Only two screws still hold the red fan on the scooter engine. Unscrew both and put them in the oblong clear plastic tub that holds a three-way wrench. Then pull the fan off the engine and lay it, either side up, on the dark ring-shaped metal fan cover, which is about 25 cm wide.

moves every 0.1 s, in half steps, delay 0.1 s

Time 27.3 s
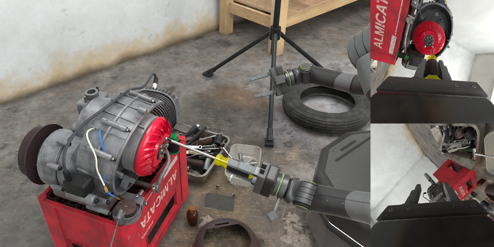C536 R558703593403523492523577440058e662677547 L521680454410482539501409460031e613653386

L496496503
L497496505
L495496505
L493496505
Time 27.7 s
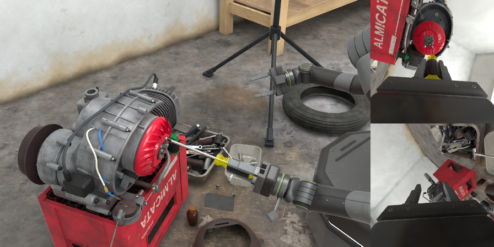C536 R558702593403523492523577440058e662677547 L521680454410482539501409460031e614654386

L493496505
hold
hold
hold
L495496505504498499500
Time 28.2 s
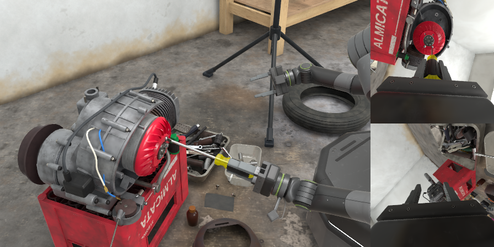C536 R558702593403523492523577440058e662677547 L521680454409482538502409460031e614654386

L496494503508500497500
L491486491507508493500
L485478480502516490500
L480474477498518488500
